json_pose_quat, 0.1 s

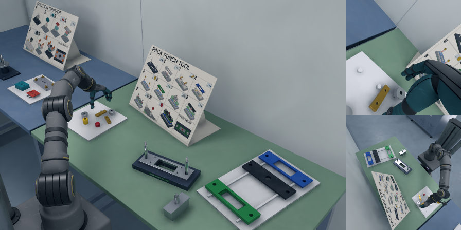R 532 401 72, 1 0 -100, 100 -2 1, 76, tips 13 -5 105, 20 83 106, 6 84 105. Base. Camera -328 -859 1013, 60 57 -56, 69 -73 -1
{"arm": {"position": [0.532, 0.401, 0.072], "rotation": [0.005, 0.715, 0.699, 0.002], "gripper": 0.076, "thumb": [0.013, -0.005, 0.105], "index": [0.020, 0.083, 0.106], "middle": [0.006, 0.084, 0.105]}, "base": [0.000, 0.000, 0.000]}

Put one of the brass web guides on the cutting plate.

{"arm": {"position": [0.532, 0.401, 0.066], "rotation": [0.005, 0.717, 0.697, 0.002], "gripper": 0.077, "thumb": [0.012, -0.006, 0.105]}}
